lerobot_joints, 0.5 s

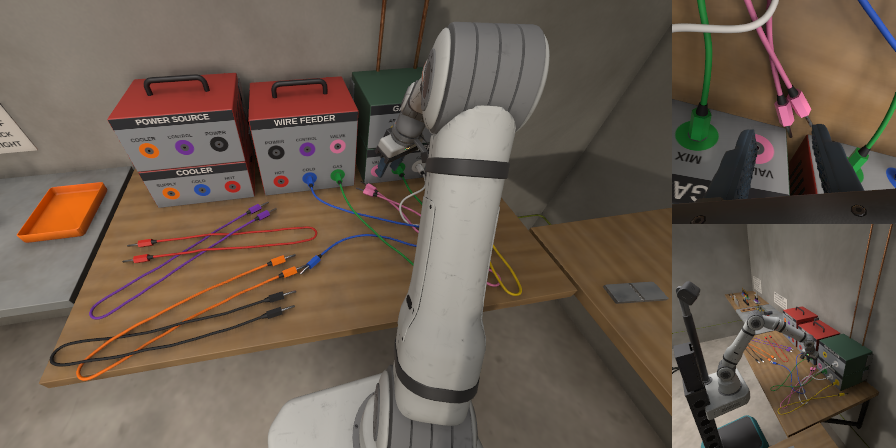R joints 22 27 96 17 45 -54, 630 -180 115, 28 11 -95, -36 93 0, 42. Torso joints 442. Base. Head -15 47. Camera 1 130 624, 66 -17 -73, -25 -97 0
{"j1.pos": 22.0, "j2.pos": 27.4, "j3.pos": 95.9, "j4.pos": 17.2, "j5.pos": 45.2, "j6.pos": -54.2, "grip.pos": 38, "t1.pos": 442.2, "forward.pos": 0.0, "left.pos": 0.0, "turn_left.pos": 0.0, "pan.pos": -14.6, "tilt.pos": 46.7}

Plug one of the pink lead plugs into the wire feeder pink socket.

{"j1.pos": 21.0, "j2.pos": 27.5, "j3.pos": 96.6, "j4.pos": 16.4, "j5.pos": 43.1, "j6.pos": -49.3, "grip.pos": 38, "t1.pos": 442.2, "forward.pos": 0.1, "left.pos": 0.0, "turn_left.pos": 0.0, "pan.pos": -14.6, "tilt.pos": 46.7}
